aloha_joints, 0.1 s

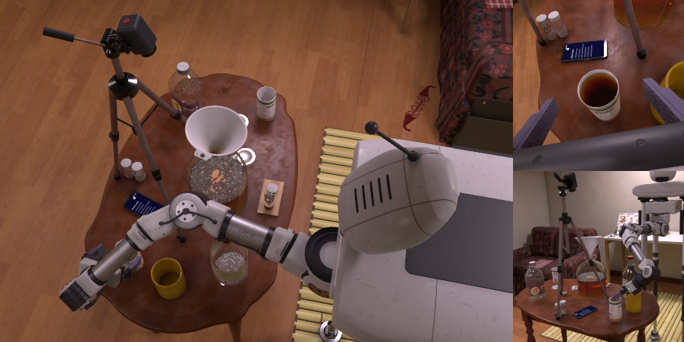R joints 17 99 -120 71 -99 108 146, 822 -23 154, -9 -77 -64, -99 12 0, 110. Torso joints 668. Base. Camera 320 482 1639, 10 -50 -86, -98 -20 0
[0.293, 1.720, -2.092, 1.232, -1.726, 1.880, 2.546, 1.00, 0.668, 0.000, 0.000, 0.000]

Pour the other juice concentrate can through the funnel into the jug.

[0.294, 1.720, -2.090, 1.235, -1.729, 1.875, 2.544, 1.00, 0.668, 0.000, 0.000, 0.000]
